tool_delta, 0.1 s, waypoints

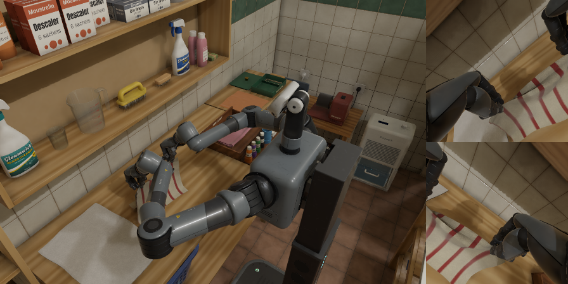R -202 975 1099, 0 100 0, -80 0 61, 0, tips 17 37 124, 24 50 125, 6 47 124, -14 43 56. L -313 976 942, 0 100 -1, 80 0 -60, 0, tips 16 -38 124, 24 -49 125, 6 -50 125, -13 -47 121. Base. Camera 1969, 0 62 78, 100 0 0

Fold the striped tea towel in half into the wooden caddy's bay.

R484499456500500498501t503524490i499487495m500491495r500499501 L517501456501500499501t503476491i499513494m500508496r500500500 B500500500
